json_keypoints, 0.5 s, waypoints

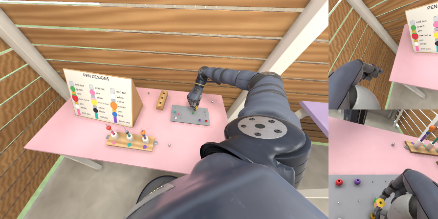R 379 -479 58, -20 -6 -98, -24 97 0, 4, tips 15 34 124, 16 61 126, 7 44 68, -10 40 60, -21 39 55. L 445 354 442, 0 0 -100, -100 0 0, 96, tips 15 12 123, 21 -106 124, 4 -106 125, -13 -107 122, -28 -104 102. Base. Head -34 52. Camera 112 -42 625, 51 -35 -79, -56 -83 0
{"right": {"points": [404.0, -472.4, 175.2, 382.3, -490.6, 58.0, 376.5, -467.5, 57.9], "thumb": [15.1, 33.8, 124.5], "index": [15.8, 60.9, 125.6], "middle": [6.6, 44.2, 68.2], "ring": [-9.7, 40.0, 60.4], "little": [-21.1, 39.4, 54.7]}, "left": {"points": [444.7, 353.7, 561.9, 386.5, 353.6, 442.0, 502.5, 353.6, 441.8], "thumb": [15.1, 12.0, 123.1], "index": [21.1, -105.7, 124.2], "middle": [4.0, -106.2, 125.3], "ring": [-12.5, -106.9, 121.5], "little": [-28.1, -104.4, 102.2]}, "base": [0.0, 0.0, 0.000], "head": [-0.595, 0.904]}

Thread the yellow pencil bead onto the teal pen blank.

{"right": {"points": [422.0, -359.7, 212.1, 397.8, -371.0, 94.7, 397.0, -351.1, 94.7], "thumb": [15.9, 42.0, 122.5], "index": [16.8, 54.2, 124.0], "middle": [6.6, 44.2, 65.5], "ring": [-9.6, 41.0, 57.9], "little": [-21.3, 40.9, 52.0]}, "left": {"points": [444.7, 353.0, 561.6, 386.6, 352.8, 441.7, 502.6, 352.9, 441.6]}, "base": [0.3, -0.1, 0.001]}
